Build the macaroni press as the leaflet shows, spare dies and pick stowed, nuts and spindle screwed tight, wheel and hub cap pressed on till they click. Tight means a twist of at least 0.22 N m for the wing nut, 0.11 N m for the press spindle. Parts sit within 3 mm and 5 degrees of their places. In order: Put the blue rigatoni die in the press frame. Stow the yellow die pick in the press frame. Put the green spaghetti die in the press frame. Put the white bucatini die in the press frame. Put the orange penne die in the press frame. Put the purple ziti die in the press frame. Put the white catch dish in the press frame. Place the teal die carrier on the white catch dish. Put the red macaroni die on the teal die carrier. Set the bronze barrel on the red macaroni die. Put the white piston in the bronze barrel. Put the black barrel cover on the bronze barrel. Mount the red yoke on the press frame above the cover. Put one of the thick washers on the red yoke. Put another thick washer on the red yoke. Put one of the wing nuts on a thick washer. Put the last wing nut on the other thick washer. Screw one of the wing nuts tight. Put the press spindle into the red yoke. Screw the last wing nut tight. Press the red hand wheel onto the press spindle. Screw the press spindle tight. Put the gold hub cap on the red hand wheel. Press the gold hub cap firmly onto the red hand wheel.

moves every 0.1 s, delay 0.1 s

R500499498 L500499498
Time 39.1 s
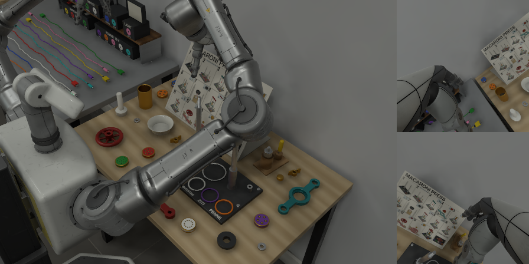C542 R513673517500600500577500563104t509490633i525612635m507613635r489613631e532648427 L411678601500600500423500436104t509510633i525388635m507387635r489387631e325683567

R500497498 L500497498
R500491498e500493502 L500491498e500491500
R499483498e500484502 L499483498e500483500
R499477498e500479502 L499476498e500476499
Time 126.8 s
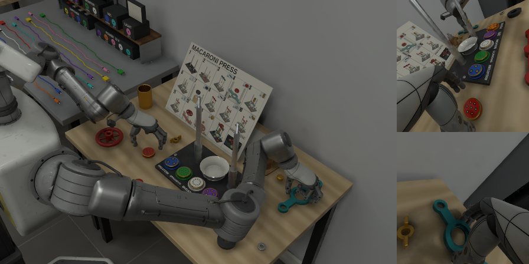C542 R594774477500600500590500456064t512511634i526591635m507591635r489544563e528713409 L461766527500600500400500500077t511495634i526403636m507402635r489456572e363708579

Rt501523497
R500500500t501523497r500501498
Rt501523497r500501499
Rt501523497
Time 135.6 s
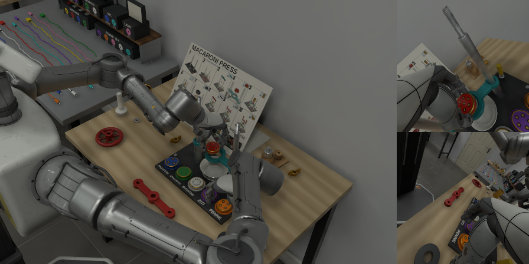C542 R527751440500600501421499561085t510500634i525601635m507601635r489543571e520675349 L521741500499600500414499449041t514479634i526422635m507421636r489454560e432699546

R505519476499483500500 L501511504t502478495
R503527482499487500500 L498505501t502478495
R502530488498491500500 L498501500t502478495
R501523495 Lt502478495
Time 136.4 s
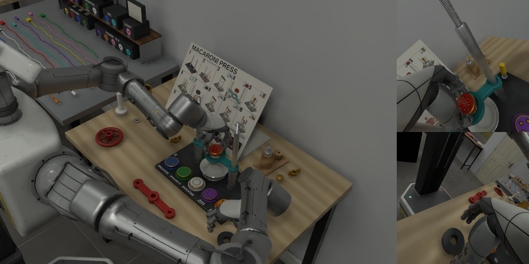C542 R529765431500600500410500543085t510500634i525601635m507601635r489543571e521683350 L521744501500600500415500448041t514479634i526422635m507421636r489454560e431701546

Lt502478495
L499499500501500500500t502478495
L499501500502500500500t502478495
L499502500502500501500t502478495
L499503500t502478495
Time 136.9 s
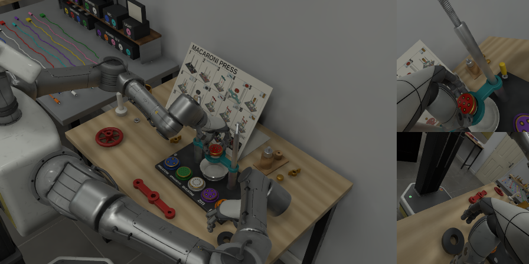C542 R529765431500600500410500543085t510500634i525601635m507601635r489543571e521683350 L522745501500600502415500448041t514479634i526422635m507421636r489454560e432701546

L499503500t502478495
Lt502478495m499512496
Lt502477495
Lt502478495
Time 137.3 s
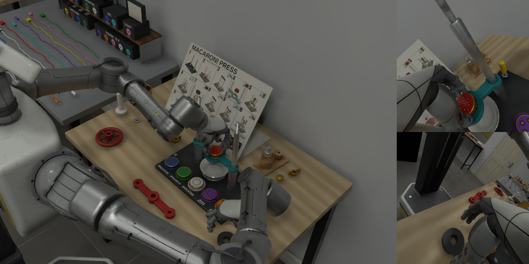C542 R529765431500600500410500543085t510500634i525601635m507601635r489543571e521683350 L522746501499600502415500448041t514479634i526422635m507422635r489454560e432701545

Lt502478495
Lt501487498i499506499m500506498
Lt500499500i500501500m500501500
Lt500501500i500499500m500499500
L499499500
L499495500t500500499i500498500m500499500
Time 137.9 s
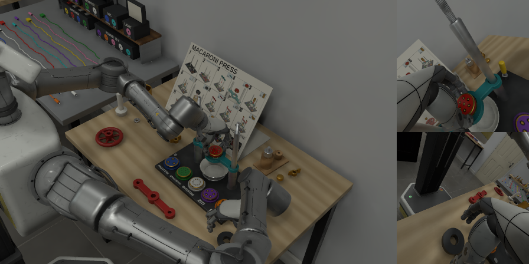C542 R529765431500600500410500543085t510500634i525601635m507601635r489543571e521683350 L522746501499600502415500448044t513481634i526422635m506420636r489454560e432701545

L498487500i500498500m500499500
L498474501t499504500i500495500m500495500e504482502
L498459502t499507500i500492500m500492500r500502505
L497449505500498500500t498509500i500490500m500490500r500503507
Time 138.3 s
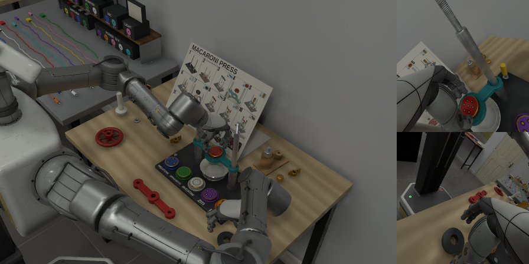C542 R529765432500600500410500543085t510500634i525601635m507601635r489543571e521683350 L522738501499600502415500448049t513483634i526418635m506417636r489454560e433695546

L495447510500497500500t498510500i500489500m500489500r500503507
L492448517500497500500t498510500i500489500m500489500r500501506
L486452524500497500500t498511500i500489500m500489500r500500504e490474515
L479461531500500500500t499507500e481477523
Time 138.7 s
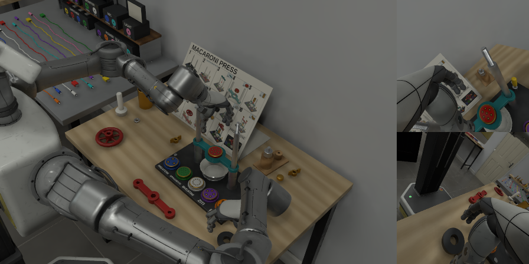C542 R529765431500600500410500543085t510500634i525601635m507601635r489543571e521683350 L519716507499600502417500444075t511495634i526404636m507403636r489457569e431683551

L471474537500504500500r500500501
L465488540499506500500r500500501
L462500541499508500500
L461509540500510501500
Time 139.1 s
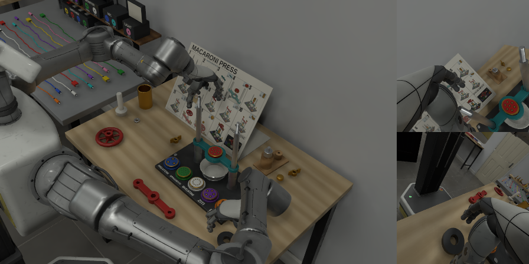C542 R529765432500600500410500543085t510500634i525601635m507601635r489543571e521683350 L507707523500600501414501450086t510501634i526398635m507398636r489457571e415682566

L462514539500509501500
L463516540499508500500
L464517540499506500500
L465518541500505501500e448509517
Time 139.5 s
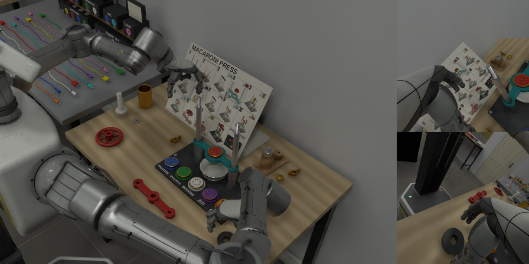C542 R529765431500600500410500543085t510500634i525601635m507601635r489543571e521683350 L491713540500600501408501461086t510501634i526398635m507398636r489457571e391688577

L466519541500504501500e450507513
L467519541e450507510
L468520542499501500500e451505507
L469520542e454505504
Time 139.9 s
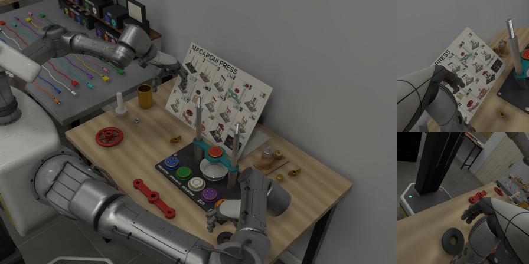C542 R529765431500600500410500543085t510500634i525601635m507601635r489543571e521683350 L477722558500600501406500466086t510500634i526398635m507398636r489457571e369691582

L470520543500499500500
L470520543500498500500
L471521543500498500500
L472521544500497500500
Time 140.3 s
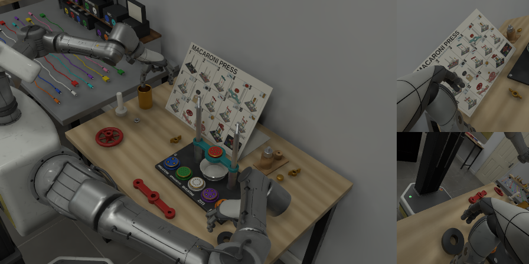C542 R529765432500600500410500543085t510500634i525601635m507601635r489543571e521683350 L465731577500600500406500465086t510500634i526398635m507398636r489457571e351693582

L473522544500495500500
L475523541500495500500
R499499499 L479522535501495500500
L486520525501496500500
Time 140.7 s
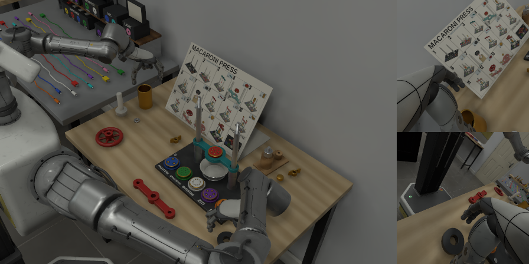C542 R529765432500600500410500543085t510500634i525601635m507601635r489543571e521683350 L454741595500600500409500459086t510500634i526398635m507398636r489457571e341694580

L493517512
L497512503
hold
hold
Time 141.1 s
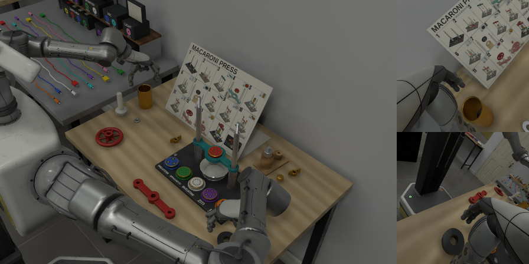C542 R529765431500600500410500543085t510500634i525601635m507601635r489543571e521683350 L451747601500600500410500457086t510500634i526398635m507398636r489457571e340697580

hold
R499499500 L499506499t501497500i500503500m500503500
L499513499t501495500i500505500m500505500
L499519500t501495500
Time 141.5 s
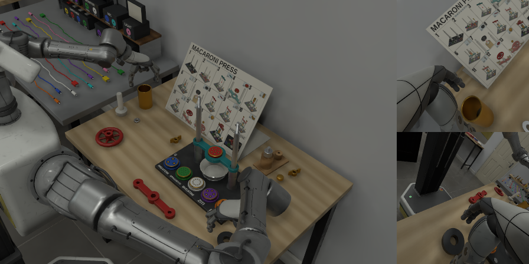C542 R529765431500600500410500543085t510500634i525601635m507601635r489543571e521683350 L451749600500600500410500457083t511499634i526400635m507400636r489457571e340698579

L499521500t501495500i500505500m500505500e502510498
L499517500t501495500i500505500m500505500
L499510499t501495500i500505500m500505500
Lt501495500i500505500m500505500
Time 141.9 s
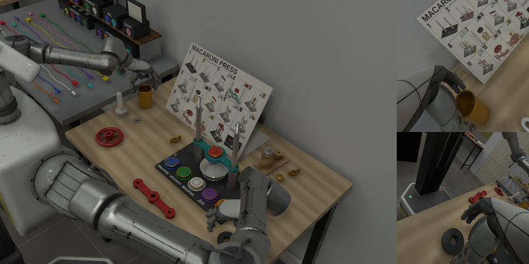C542 R529765432500600500410500543085t510500634i525601635m507601635r489543571e521683350 L451757601499600500410500457070t512492634i526406635m506406636r489457571e340702579

Lt501495500i500505500m500505500
Lt501495500i500505500m500505500
Lt501495500i500505500m500505500
Lt501496501i500505500m500505500
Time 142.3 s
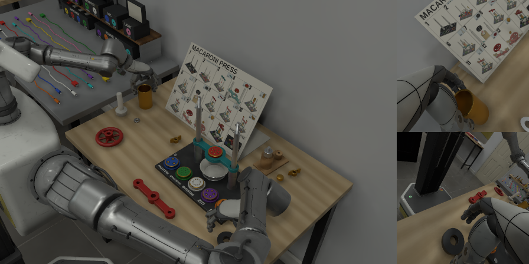C542 R529765431500600500410500543085t510500634i525601635m507601635r489543571e521683350 L451758600500600500410500457058t513487634i526413635m506412636r489457571e340702579

Lt500501500i500505500m500506500
Lt500497500i500502500m500502499
L499500500t501488498i499505499m500505498r500500498
Lt502479497i499508499m500508498r500500497
Lt502477497i499509499m500509498r500500497
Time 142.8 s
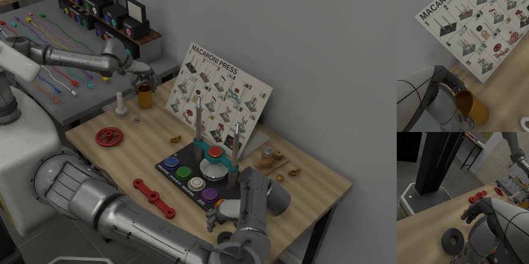C542 R529765431500600500410500543085t510500634i525601635m507601635r489543571e521683350 L451758600499600500410500457053t513485634i526416635m506416635r489457570e340702579

Lt502476497i499511499m500511498r500500497
Lt502477496r500500497
Lt501477496r500500497
Lt501477496r500499497
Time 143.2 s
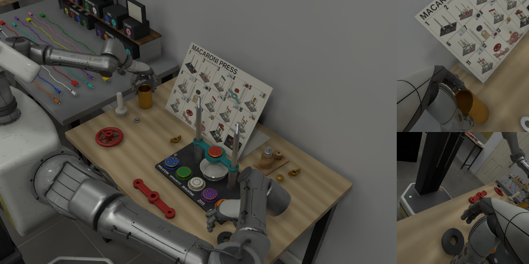C542 R529765431500600500410500543085t510500634i525601635m507601635r489543571e521683350 L451758600500600500410500457052t513484634i526416636m506416635r489457566e340702579

L499498499t501477496r500499497
L499491499t501477496r500499497
L501482498t501477496r500499497
L506474492500503499500t501477496i498512498
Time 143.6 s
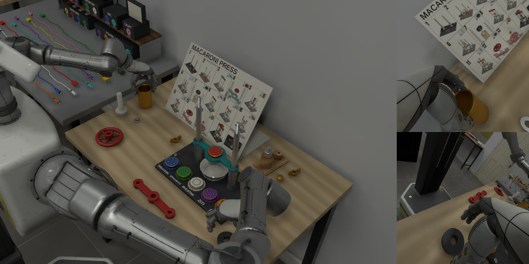C542 R529765432500600500410500543085t510500634i525601635m507601635r489543571e521683350 L451756600499600500410499457052t513484634i526416636m506416636r489455562e340700579

L511469484500506499500t501477496r500499499
L519468475500509500500t501477496r500498499
L527468468500511500500t501477496
L531471465500511500500t501477496
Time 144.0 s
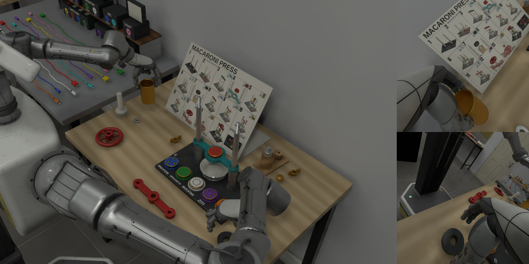C542 R528765431500600500410500543085t510500634i525601635m507601635r489543571e521683350 L458745592500600500406500466052t513484634i526416636m506416636r489454560e347696581

L532473465500511500500t501477496
L532474465500510500500t501477496e537493503
L533476465500508500500t501477496e538492502
L534477466500507500500t501477496
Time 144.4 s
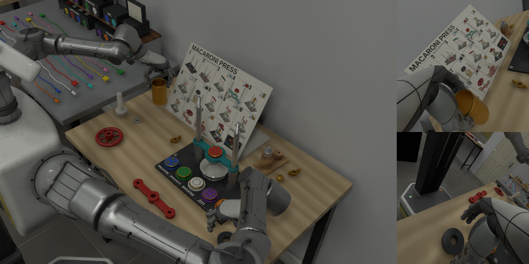C542 R529765432500600500410500543085t510500634i525601635m507601635r489543571e521683350 L472734577500600500402500481052t513484634i526416636m506416636r489453560e362693582

L535478467499506499500t501477496
L536479467499504499500t501477496
L537481466500503500500t501477496
L537482466t501477496
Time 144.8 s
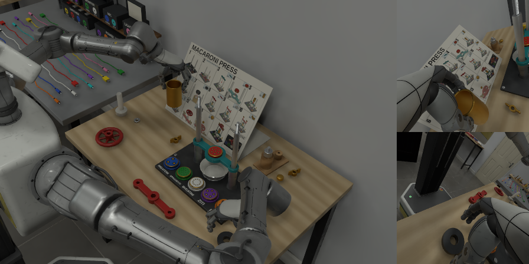C542 R529765431500600500410500543085t510500634i525601635m507601635r489543571e521683350 L488726563500600500401499489052t513484634i526416636m506416636r489453560e380691580

L537483466500500499500t501477496
L537484466500498499500t501477496
L537486467500496499500t501477496
L537487466500494499500t501477496e545493479
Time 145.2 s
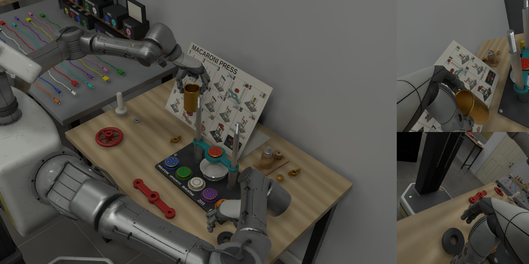C542 R529765431500600500410500543085t510500634i525601635m507601635r489543571e521683350 L505720548499600500401499488052t513484634i526416636m506416636r489453560e401689573

L537489464500492499500t501477496e547491475
L534491461501490499500t501477496
L531494459501487499500t501477496
L523497456500484499500t501477496
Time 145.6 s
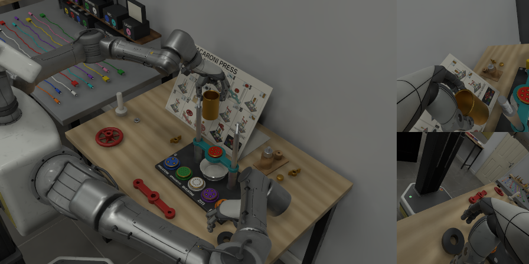C542 R529765431500600500410500543085t510500634i525601635m507601635r489543571e521683350 L521717532499600500403499475052t513484634i526416636m506416636r489453560e420686561

L515500452500483499500t501477496
L502504450500485499500t501477496
L491507452500488499500t500477496e522504476
L485509461501492500500t500477496
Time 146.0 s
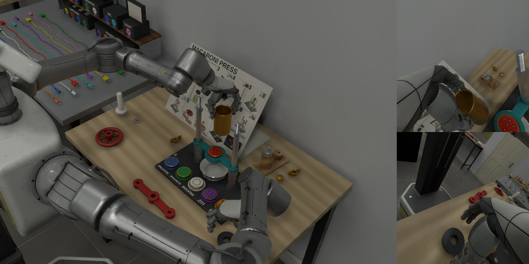C542 R529765431500600500410500543085t510500634i525601635m507601635r489543571e521683350 L526719511500600499412500453052t513484634i526416636m506416636r489453560e432688549

L484511472500496500500t500477496
L489513485t500477496
L495512496t500477496
L498506500t500477496
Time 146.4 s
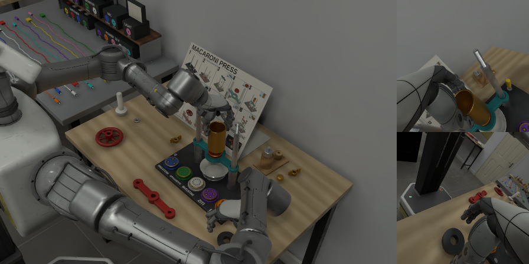C542 R529765431500600500410500543085t510500634i525601635m507601635r489543571e521683350 L521724501500600500415500448052t513484634i526416636m506416636r489453560e433692547

Lt500477496
Lt500477496
Lt500477496
Lt500477496
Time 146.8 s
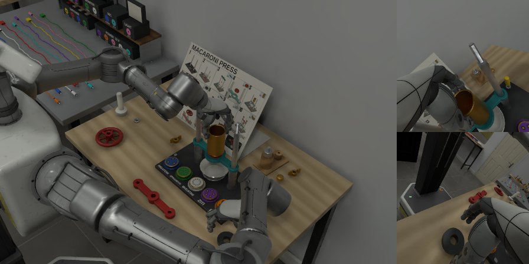C542 R529765431500600500410500543085t510500634i525601635m507601635r489543571e521683350 L521726501500600500415500448052t513484634i526416636m506416636r489453560e433692547

Lt500477496
Lt500477496i499511498
L498497501t500477496
Lt500477496
Lt500477495
Lt500477495
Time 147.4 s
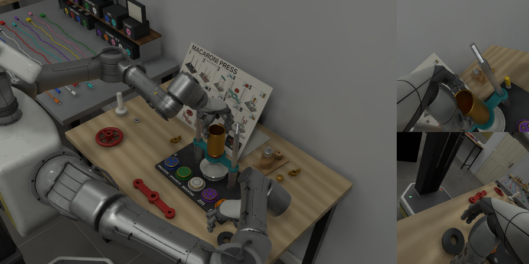C542 R529765431500600500410500543085t510500634i525601635m507601635r489543571e521683350 L521726501500600500414500448052t513484634i526416636m506416636r489453560e433692547

Lt500477496
L498500500501500500500t500477496
L499503500t500477496
L499505500501500500500t500477496
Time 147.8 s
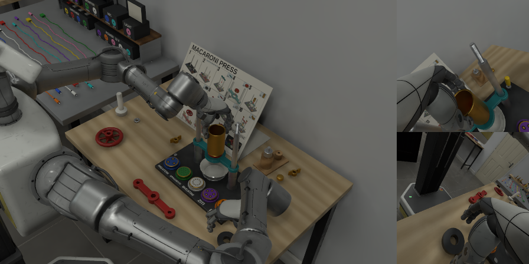C542 R529765431500600500410500543085t510500634i525601635m507601635r489543571e521683350 L521726501500600500414500448052t513484634i526416635m506416636r489453560e433693547

L498505500t500477496
L498503500t500477496
Lt500477496
Lt500477496
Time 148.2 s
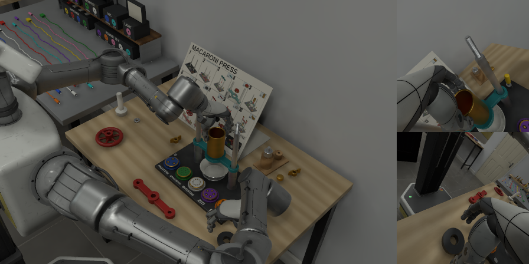C542 R529765431500600500410500543085t510500634i525601635m507601635r489543571e521683350 L521729501500600501414500448052t513484634i526416635m506416636r489453560e433694547

Lt500477496
Lt500477496
L498499500t500488499i499506500m500505499
L498498500t500499500i500501500m500501500
Lt500501500i500499500m500499500
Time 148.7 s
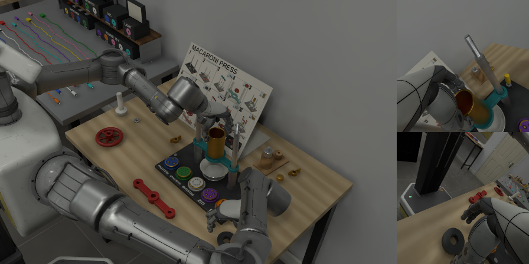C542 R529765431500600500410500543085t510500634i525601635m507601635r489543571e521683350 L521729501500600501414500448053t513485634i526415636m506415636r489453560e433694547

hold
L499493500t500500499i500499500m500499500
L499486500t500501500i500499500m500499500
L498477500t499504500i500495500m500495500
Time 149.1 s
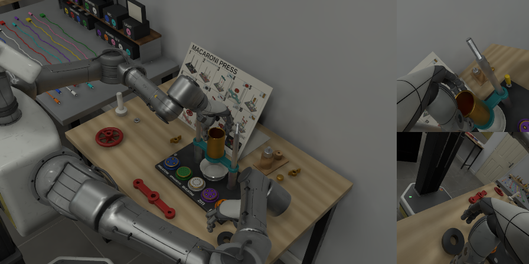C542 R529765431500600500410500543085t510500634i525601635m507601635r489543571e521683350 L522726501500600501414501448057t512487634i526414636m506414636r489453560e433693547

L496468502t499507500i500492500m500492500r500502505
L490463509i499492500m500493500e498478507
L481464519r500501506e488480517
L472471528500501500500t500501500r500501506e479486525
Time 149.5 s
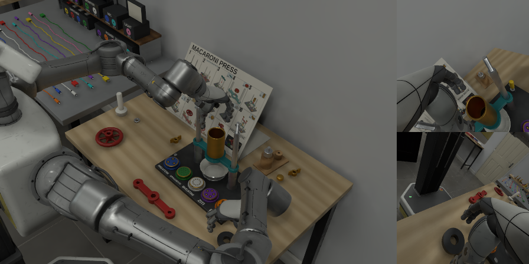C542 R529765431500600500410500543085t510500634i525601635m507601635r489543571e521683350 L518712505500600501414501448071t511493634i526405636m506406636r489455565e431685551

L466482535500503500500r500501505
L462493538500506501500r500501504
L461501538500507501500r500501502
L461506537500508501500
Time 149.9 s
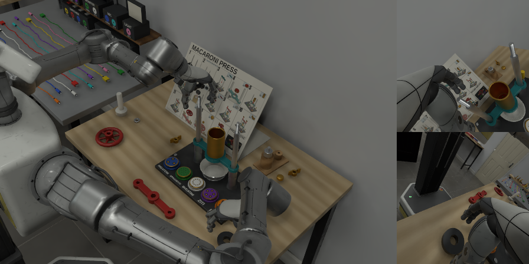C542 R529765431500600500410500543085t510500634i525601635m507601635r489543571e521683350 L503708521501600501411501455072t511493634i525405636m506406636r489456571e415685565

L461510537499508501500
L461512536499508501500
L461514535500508500500e446508522
L461516535500508500500
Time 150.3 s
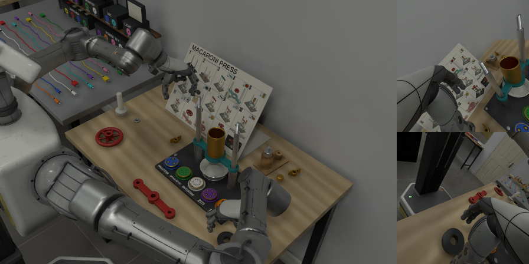C542 R529765431500600500410500543085t510500634i525601635m507601635r489543571e521683350 L487713536501600501406501466072t511493634i525405636m506406636r489457571e392690577

L461516534500507501500
L461517533500506501500
L461517533499505500500
L461517533499503500500
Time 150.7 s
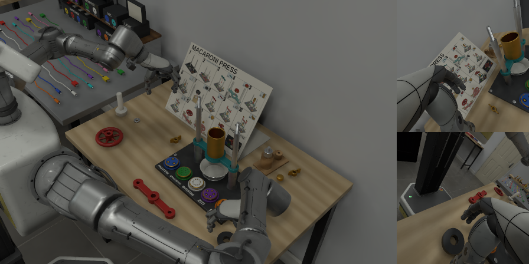C542 R529765431500600500410500543085t510500634i525601635m507601635r489543571e521683350 L470721551500600501403501475072t511493634i525405636m506406636r489457571e367693582

L460517533500502500500
L460518533
L460517532500499501500
L460516532500497501500
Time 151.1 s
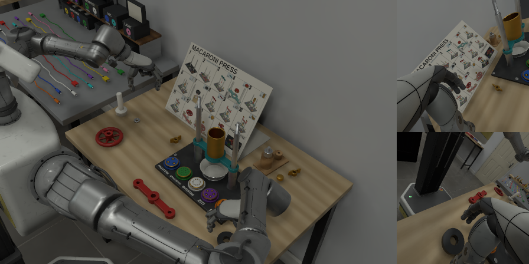C542 R529765431500600500410500543085t510500634i525601635m507601635r489543571e521683350 L453728565500600500403500477072t511493634i525405636m506406636r489457571e343693581

L460516532500495500500
L460516531500493500500
L459516531500491500500
L463516528500490500500e467487488
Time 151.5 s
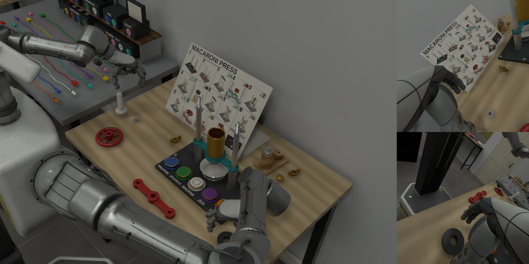C542 R529765431500600500410500543085t510500634i525601635m507601635r489543571e521683350 L436735579500600500405501467072t511493634i525405636m506406636r489457571e323689576

L470517522500489501500
L480516514500492501500
L491515506
L497510501500499500500
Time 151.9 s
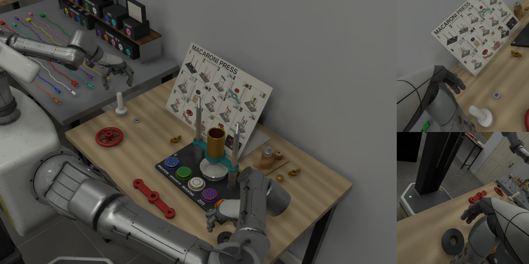C542 R528765431500600500410500543085t510500634i525601635m507601635r489543571e521683350 L428743586500600500410500457072t511493634i525405636m506406636r489457571e315687573

hold
L500500499
hold
hold
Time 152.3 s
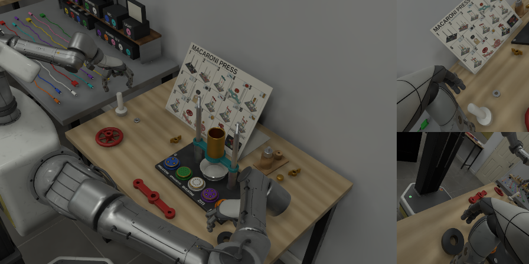C542 R529765432500600500410500543085t510500634i525601635m507601635r489543571e521683350 L428744586500600500410500457072t511493634i525405636m506406636r489457571e316688573

hold
hold
L499500499
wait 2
L500499499
hold
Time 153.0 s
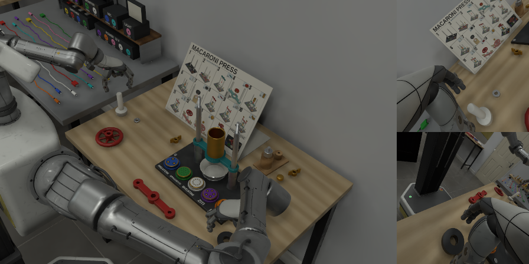C542 R529765432500600500410500543085t510500634i525601635m507601635r489543571e521683350 L428744586500600500410500457072t511493634i525405636m506406636r489457571e316688573

Lt500497500m500502499
Lt501494500i500504499m500505499
L499498500i500504500m500505500
Lt501495500i500504500m500505500
Lt501495500i500505500m500505500
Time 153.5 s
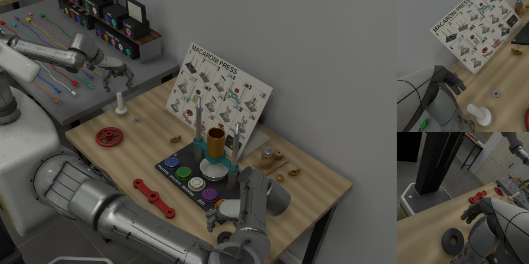C542 R529765432500600500410500543085t510500634i525601635m507601635r489543571e521683350 L428744586500600500410500457063t512488634i525408635m506410635r489457571e316688573

L499499499m500505500
Lt501496500i500505500m500505500
Lt501496500i500505500m500505500
L499500500i500505500m500505500
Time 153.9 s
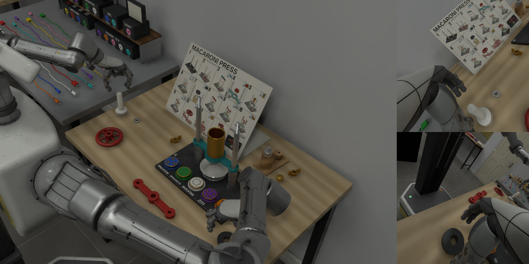C542 R529765432500600500410500543085t510500634i525601635m507601635r489543571e521683350 L428744586500600500410500457052t513483634i525414635m506417635r489457571e316688573

L499506500t501497500i500505500m500505500
L499513500t500497500i500505500m500505500
L499519500t500497500i500505500m500505500
L499521499t501497500i500505500m500505500
